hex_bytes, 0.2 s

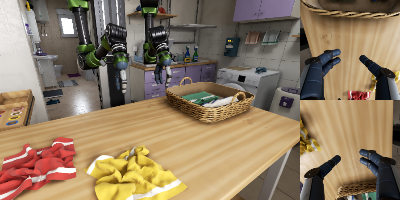R -122 201 656, 0 100 0, -35 0 93, 46, tips 0 -31 145, 12 31 146, -12 31 146. L 66 201 760, 0 100 0, 46 0 -89, 46, tips 0 32 146, 12 -31 147, -12 -31 147. Base. Camera 1263, 0 36 93, 100 0 0

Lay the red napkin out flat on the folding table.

8068027FF800800800A368008008008008008008008008007FA7FD7FE800800800A1E80080080080080080080080080080153C7FD
